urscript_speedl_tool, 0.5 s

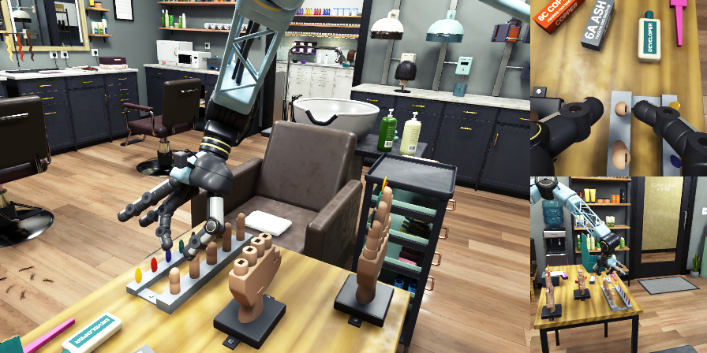R -141 364 563, -28 82 -51, -87 0 48, 30, tips 0 -28 176, 30 125 157, 0 26 178, -30 125 157. Base. Camera 493, 2 37 93, 100 -5 0

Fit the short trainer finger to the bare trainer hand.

speedl(in_tool([-0.003, 0.001, 0.007, 0.00, 0.00, 0.00]), a=5)
rq_move(203)
set_thumb([0.000, 0.000, 0.000])
set_index([0.000, 0.000, 0.000])
set_middle([0.000, 0.000, 0.000])
set_ring([0.000, 0.000, 0.000])
set_base([0.000, 0.000, 0.000])
